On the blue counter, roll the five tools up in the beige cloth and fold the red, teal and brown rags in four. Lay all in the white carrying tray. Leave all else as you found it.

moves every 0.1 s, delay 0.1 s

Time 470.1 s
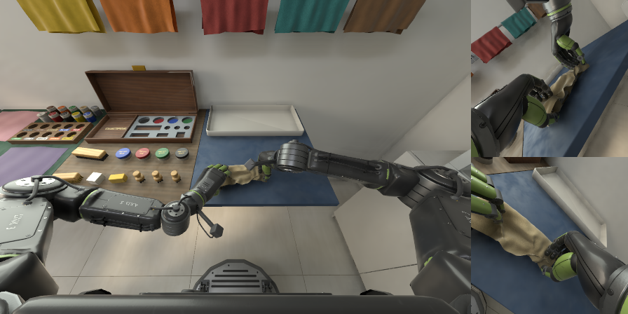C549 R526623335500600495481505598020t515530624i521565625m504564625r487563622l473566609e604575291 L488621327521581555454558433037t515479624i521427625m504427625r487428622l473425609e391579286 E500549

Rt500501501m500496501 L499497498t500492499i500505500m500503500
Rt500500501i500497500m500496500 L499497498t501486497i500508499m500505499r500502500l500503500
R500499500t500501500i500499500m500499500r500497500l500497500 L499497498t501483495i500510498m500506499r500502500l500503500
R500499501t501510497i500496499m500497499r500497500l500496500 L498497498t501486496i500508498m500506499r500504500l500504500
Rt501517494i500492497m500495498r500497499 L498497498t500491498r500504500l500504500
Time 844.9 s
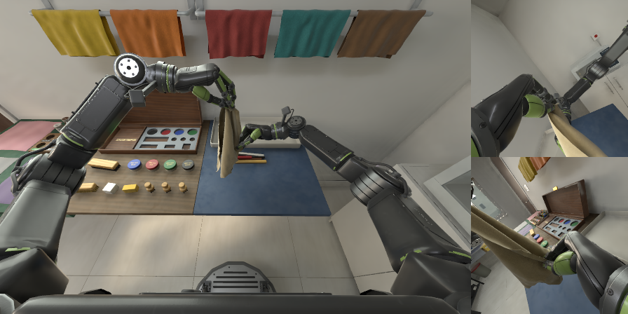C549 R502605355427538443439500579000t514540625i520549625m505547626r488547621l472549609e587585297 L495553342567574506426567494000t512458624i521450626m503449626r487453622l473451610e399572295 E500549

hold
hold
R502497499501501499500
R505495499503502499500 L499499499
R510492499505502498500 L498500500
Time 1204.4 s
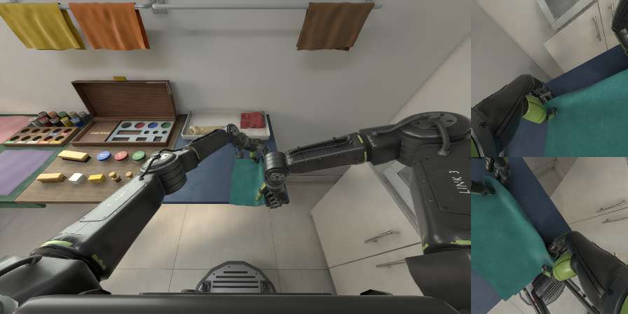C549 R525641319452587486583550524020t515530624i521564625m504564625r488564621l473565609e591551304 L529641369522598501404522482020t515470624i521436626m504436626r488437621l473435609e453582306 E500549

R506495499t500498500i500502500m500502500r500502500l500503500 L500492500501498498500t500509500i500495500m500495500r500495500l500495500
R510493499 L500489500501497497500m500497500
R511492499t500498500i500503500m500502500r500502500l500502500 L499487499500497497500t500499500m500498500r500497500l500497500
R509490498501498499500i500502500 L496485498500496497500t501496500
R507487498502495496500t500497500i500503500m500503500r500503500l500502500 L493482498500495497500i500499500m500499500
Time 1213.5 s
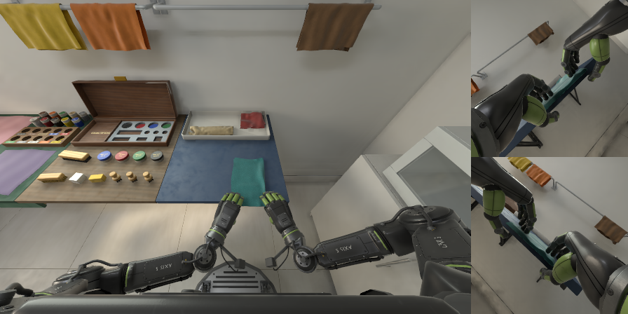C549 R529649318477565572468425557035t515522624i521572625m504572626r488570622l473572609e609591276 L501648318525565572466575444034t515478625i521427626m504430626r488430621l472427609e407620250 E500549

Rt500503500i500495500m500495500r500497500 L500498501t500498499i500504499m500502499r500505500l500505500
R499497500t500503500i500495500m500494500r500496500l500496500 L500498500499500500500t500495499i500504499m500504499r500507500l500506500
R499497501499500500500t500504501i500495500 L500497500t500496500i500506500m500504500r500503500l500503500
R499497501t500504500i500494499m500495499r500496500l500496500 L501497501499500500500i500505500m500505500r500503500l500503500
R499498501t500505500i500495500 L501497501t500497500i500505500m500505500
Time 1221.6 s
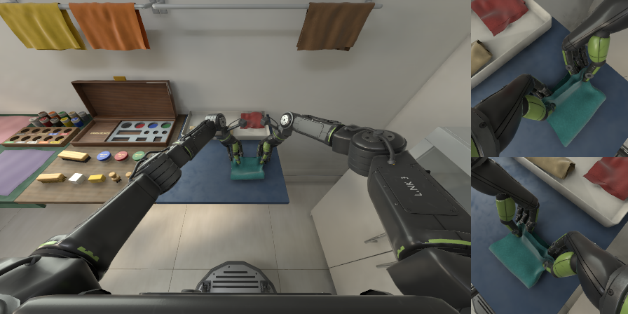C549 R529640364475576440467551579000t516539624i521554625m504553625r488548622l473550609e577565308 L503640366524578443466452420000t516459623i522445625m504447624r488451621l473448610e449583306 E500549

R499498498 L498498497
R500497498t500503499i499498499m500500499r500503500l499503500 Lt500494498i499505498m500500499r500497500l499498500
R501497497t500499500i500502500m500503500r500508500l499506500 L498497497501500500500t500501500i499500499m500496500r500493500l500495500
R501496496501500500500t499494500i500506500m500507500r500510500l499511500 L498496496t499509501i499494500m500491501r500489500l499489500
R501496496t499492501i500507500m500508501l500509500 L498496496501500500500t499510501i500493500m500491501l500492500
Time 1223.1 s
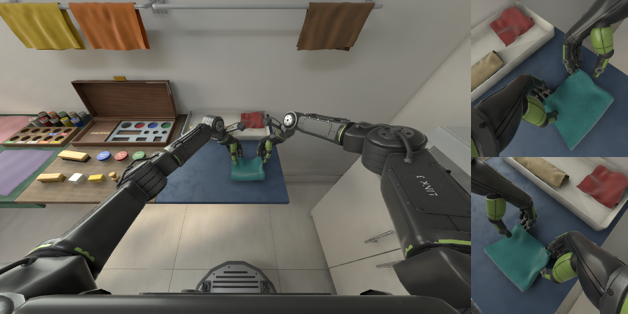C549 R530638366475583450467542585032t514524624i521570625m504570625r487571621l473573609e582561307 L502638368524587457466466412032t515477624i521430625m504430625r488429621l472427610e439588303 E500549

R502496505510500499500t501495500i500504500m500504500r500504500l500504500 L498496504511500500500t500504500i500496500m500496500r500496500l500496500
R502495504511500499500 L498495503512500499500i500497500
R501493502512500500500i500502500m500502500r500502500l500502500 L498493501512500499500t500502500i500497500m500498500r500498500l500498500
R502489498513500500500 L497490497511500500500e484502496
R501486493513500500500t500499500i500501500m500501500r500501500l500501500 L498487493511500500500t500502500m500499500r500499500
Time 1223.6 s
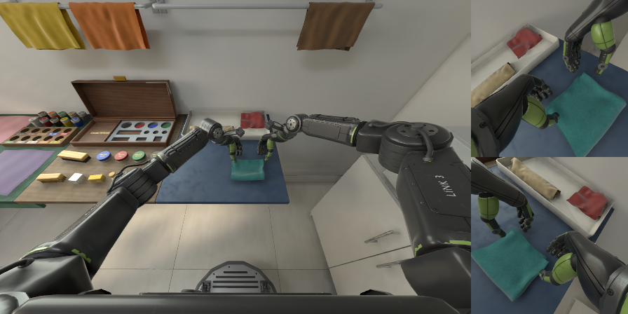C549 R531636370475591468468524592042t515519624i521575625m504575625r487576622l473578609e589557304 L501636370524594477466486407042t515481624i521425625m504425625r487424621l472422610e431592300 E500549

R501482490512500500500 L498482491511500499500
R500481488511500500500 L499480488510500499500
R500482489510500500500 L499481489508500500500
R500486491508500500500e510491493 L499485491506500500500
R499491495 L499491495
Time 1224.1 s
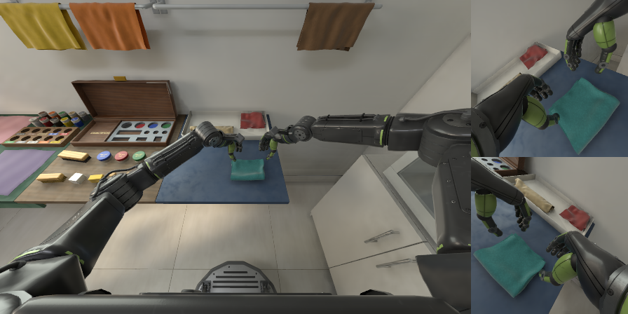C549 R532627366475596488468504595043t515518624i521576625m504576625r487576622l473578609e598547300 L500627366524597494466503406044t515483624i521424625m504424625r487424621l472422610e422593297 E500549

R499497497501500500500 L500497498501501500500
hold
hold
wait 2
L499498499
L499498499
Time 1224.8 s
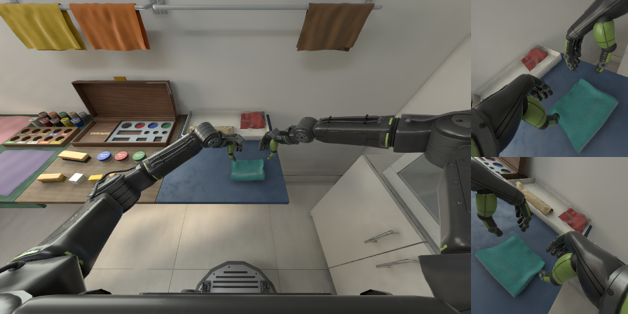C549 R532626365475596490468502595043t515518624i521576625m504576625r487576622l473578609e600546298 L500626366524597496465505406044t515483624i521424625m504424625r487424621l472422610e421593297 E500549

hold
hold
R498499491501499498500i500499500m500499500r500499500 L498498491500501501500t500499500i500501500m500501500
R496499483503497497500t500501500r500498500l500498500 L497498483501502502500m500501500r500502500l500501500
R495498477504496497500t500506500i500497500m500498500 L496498478501503503500t501495500i500503500
R494499476503496496500t500501500i500499500m500499500r500498500 L496498477501504504500t500498500i500502500m500502500r500502500l500502500
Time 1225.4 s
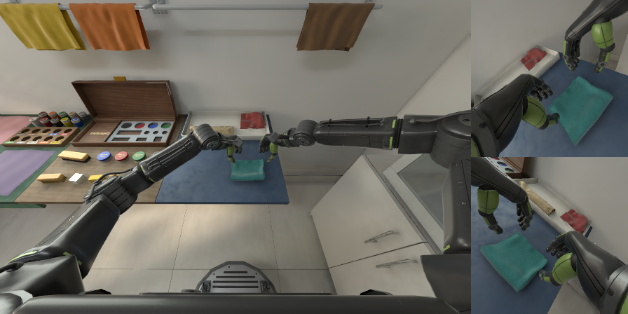C549 R531626361478597492465500594042t515518624i521575625m504575625r487575622l473577609e601545297 L499626361522598496463505407042t515482624i521425625m504425625r487425621l472422610e419594295 E500549

R494499478503497497500t500505500i500497500m500498500 L497498478501504503500t500496500i500502500
R495500480503498498500t500501500i500499500m500499500l500499500 L498499480500503502500t500501500i500501500m500499500r500501500l500502500
R496501483t500499500m500499500 L499501484t500496500i500503500m500501500
R497503485501499500500t500498500 L500502486t500501500i500500501m500500501
R497505487501499500500t500499500 L500504487501500500500t500496500i500502500m500502500
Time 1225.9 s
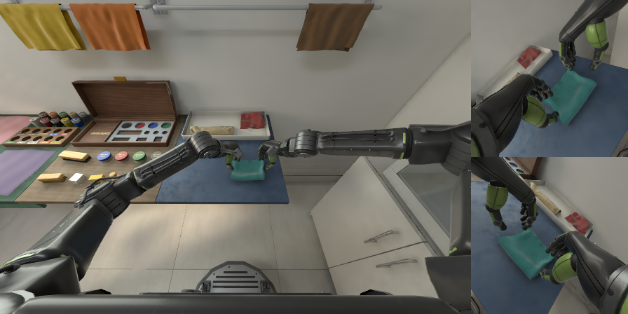C549 R529627351482598496461497592037t515521624i521573625m504573625r487574622l473576609e605547294 L498626351517598496459504409036t515478624i521428625m504426625r488426621l472425610e414595293 E500549

R497506489e500506500 L499505488t500501501i500499500
R497508489501500500500e500507500 L499507489t500501500
R497509490m500499500r500499500l500499500 L499509491r500501500
R498510492 L499510493
R498511494 L500510494e498502497
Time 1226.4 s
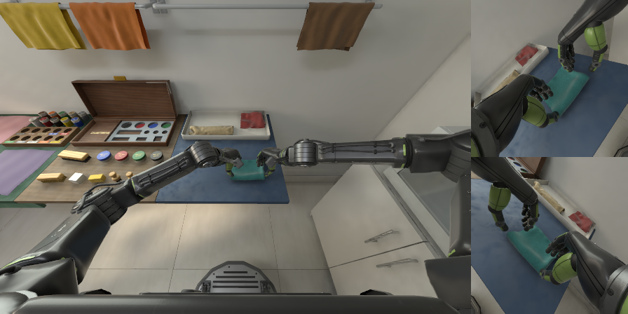C549 R528631346482598497461495592037t515521624i521573625m504573625r487573622l473575609e607551293 L498630346517598497459505409036t515479624i521428626m504427625r488427621l472425610e412598290 E500549

R499513496 L500512495
R499515497 L500514497
R499515497 L499515497
R499513498 L500514497
R500511498 L500511498
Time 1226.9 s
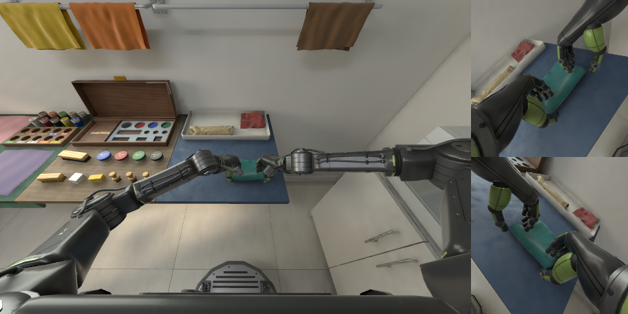C549 R528639344482598497461496592037t515521624i521573625m504572625r488573622l473575609e607557293 L498638344517598497459504409037t515479624i521427626m504427625r488427621l472425610e412600287 E500549

R500509499 L500509498
R500506500 L499507499
R499505499 L499505500
R499504499 L499504499
R500503499 L499504499
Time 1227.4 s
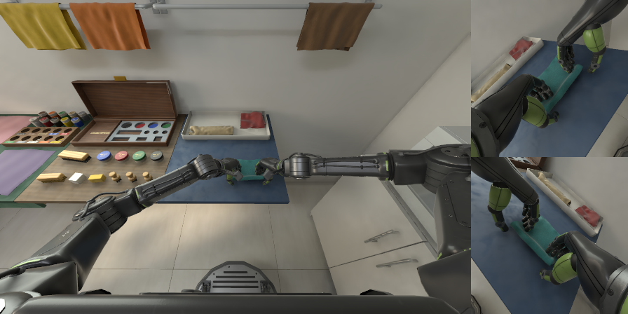C549 R527643344482598497461496592037t515521624i521573625m504572625r487573622l473575609e606561293 L498642345518598497459505409036t515479624i521427626m504429624r488427621l472425610e412602286 E500549

hold
Rm500501500
Lm499498502
hold
Rm500501501
Lm500497502r500499501
Rt500501500r500496500l500496500 Lt500499500i500502499m500498501r500504500l500505500
R500501499t500506499i500497499m500500501r500495500l500495500 L499503499t500495499i500504499m500500501r500506500l500507500
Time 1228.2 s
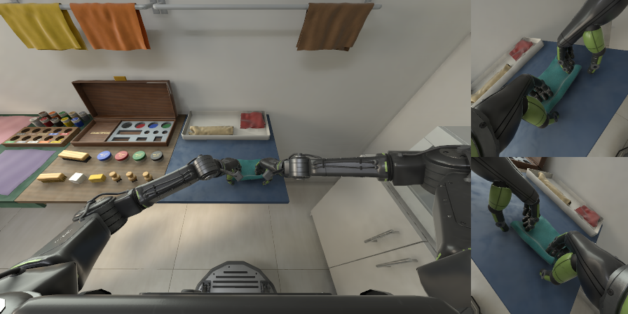C549 R527644344482598498461495592037t515521624i521573625m504572625r487573622l473575609e606561293 L498642345518598498459506409036t515479624i521427626m504429624r488427621l472425610e412603286 E500549

R499501500t500503500i500497500m500497501r500498500l500498500 L499502499t500497500i500503500m500501501r500502500l500502500
R499500501501500500500t500504499m500499500r500497500l500497500 L499501500t500497500i500501500m500500501r500503500l500502500
Rt500502500i500497500m500496500r500499500l499499500 L499501500500500500500t500498501i500502501m500503501r500501500l500500499
R499500500t500503500i500499500m500500501r500497500l499497500 L500501500t500498500i500501500m500500501r500504500l500504500
R499500501t500507499i500497499m500499500l500497500 L500501500500500500500t501493498i500505499m500501500r500504500l500504500
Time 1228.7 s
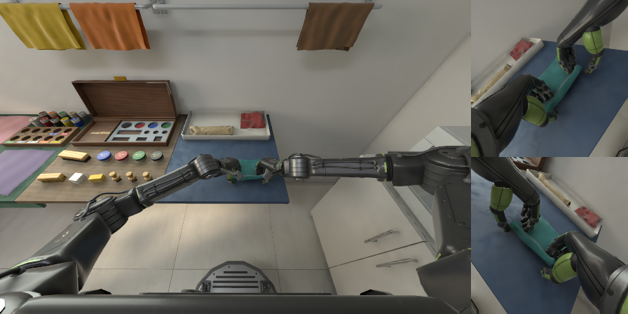C549 R527644345482598499461494592028t515526624i521569625m504569625r488568621l473570609e606562293 L498642345518598498459506409029t515475624i521431625m504432624r488433622l472430609e413603286 E500549

R499500501501501499500t500499500i500499500m500501500r500497500l500496500 L500501501501500500500t500498500i500502500m500499501r500504500l500504500
R499500501t500503499i500497500m500499500r500497500 L500501501t500495499i500503499m500500501
R498500501502500500500t500501501m500497501l500498500 L500501501501500500500t499499501i500503500m500503501r500501500
R498499502i500496500r500496500l500497500 L500500502t500498501i500504500r500502500l500502500
R499499502502500500500t500502501i500496500m500497501 L500500501501500500500t500499501i500502501m500503501
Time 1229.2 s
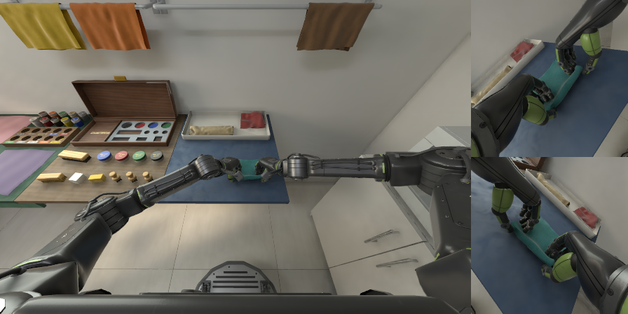C549 R527644346483599501461492592021t515530623i521566625m504566624r488564621l472566609e605563293 L499642346518598500458508409019t515469623i521436625m504436624r488437622l472435609e413603286 E500549

R499500501502500500500t500504500m500497500r500496500l500496500 L500501501502500500500t500496500i500503500m500503501r500503500l500504500
R499500501502500500500t500504500i500496500m500496500r500498500 L500501501502499500500t500496500i500504500m500503501
R499499501502500500500t499504500i500496500m500497501r500497500l500497500 L500501501502499500500t500496499i500502499m500499500r500504500l500504500
R499499500502500500500t499504500i500496500m500497501 L500501500502500500500t500491497i500504499m500501500r500504500l500504500
R499500500502500500500t500505500i500495500m500496501r500495500l500494500 L500501500502500500500t501485495i500506498m500502499r500504500
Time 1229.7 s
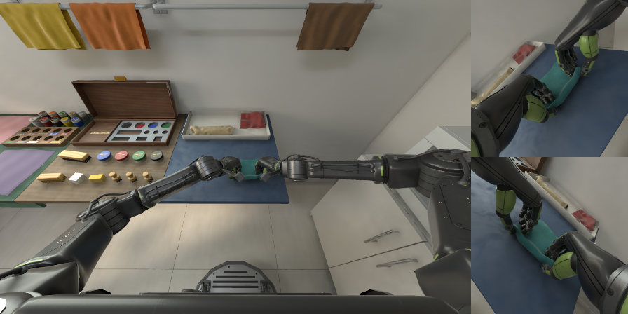C549 R526644347483598504461489591012t515533625i521561625m504560625r488559621l472561609e605564293 L500642348518598504459511409012t516467625i521441625m505440625r488441622l473439609e414603286 E500549

R499500500502500500500t500506500i500495500m500495500r500495500 L500500500m500503499
R499500500t500507500i500494500m500495500r500495500l500494500 L500500500501500500500
Rt500504499i500492500m500494500r500495500l500494500
Ri500491499m500494500r500495500l500494500
Ri499490497m500498499r500495500
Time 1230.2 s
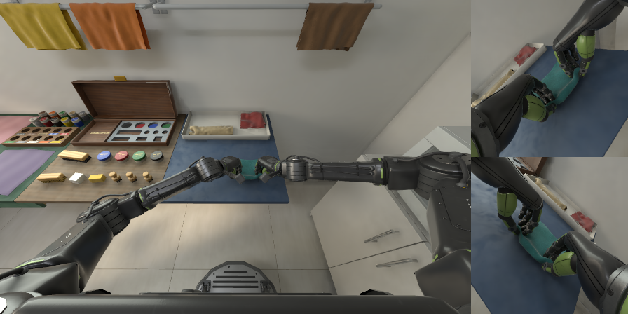C549 R526643348483598507461487591007t515534626i522557627m504555626r487552622l472553610e606566293 L500642348518598507459514410003t517460622i521442624m504441624r488445622l473442609e414604285 E500549

R500501499t500513497i499493497m500498498
Rt501519495i499492497m500497498
R500500499t501524493i499490496m500495498 L500499499
hold
hold
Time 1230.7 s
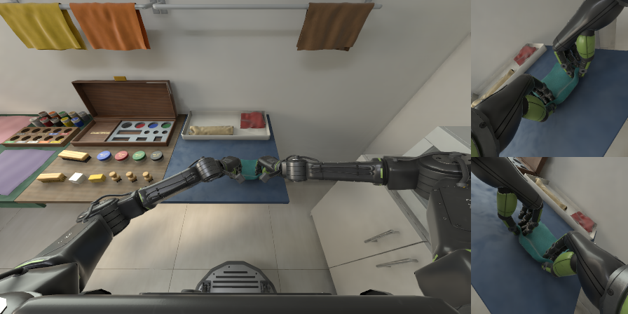C549 R526643348483598507461487591003t516536626i522554626m504554625r487547622l472549610e606566293 L500642348518598507459513410003t517460622i521442625m504441624r488445622l473442609e414604285 E500549

hold
R500500499
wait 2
R500498500501500500500e500496501 L499497500501500500500
R500495501502500500500 L499494501
R500492502502500500500 L499492502502500500500
R500490502502500500500 L500491502503500500500
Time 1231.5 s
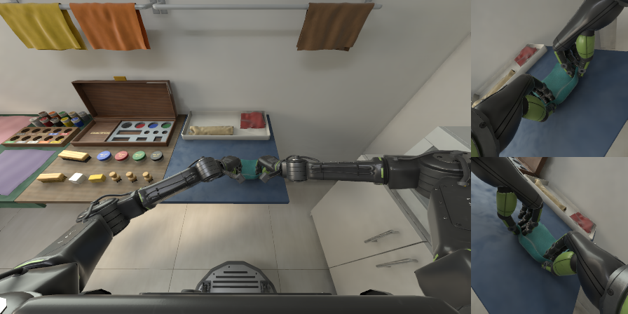C549 R526643348483598508461485591002t517537626i522553626m504554626r487547622l472549610e606565293 L500641348518598507459514410003t517459622i521442625m504441624r488445622l473442609e414604285 E500549

R499488502503500500500 L500490503503500500500
R499487503503500500500 L499488504503500500500
R499485506503500500500 L498485505503500500500
R498482508504500500500 L497482508504500500500
R496479510505500500500 L496478511505500500500
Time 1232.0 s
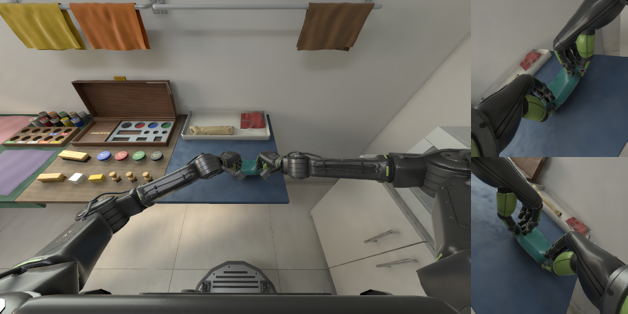C549 R526637351483598513461481590002t517537626i522553626m504554626r487547622l472549610e607563292 L500635351518598513459519411003t517459622i521442625m504441624r488445622l473443609e413602286 E500549

R495476512505500500500 L495476513505500500500i499506498e497488509
R494475514505500500500 L494475514505500500500
R493475514505500500500 L493475515505500500500
R490474514505500500500e491486509 L490475515505500499500
R486475515505500500500e488486511 L486476515505500500500
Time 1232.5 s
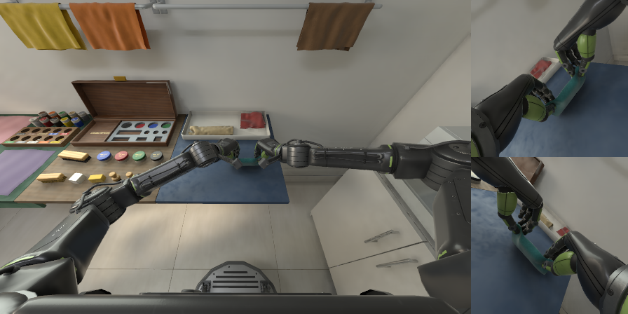C549 R523624358483596522461473588002t517537626i522553626m504554626r487547622l472549610e605558294 L497623359517596521459527413003t516459622i521442625m504441624r488445622l473443609e412597290 E500549

R480474516505500499500e484490513 L481475516505500500500
R476473517505500499500 L476473518505500500500
R474475517505500500500 L473476517504500500500
R472475516505500500500 L472475517505500500500
R474477514505500500500 L474477515505500500500
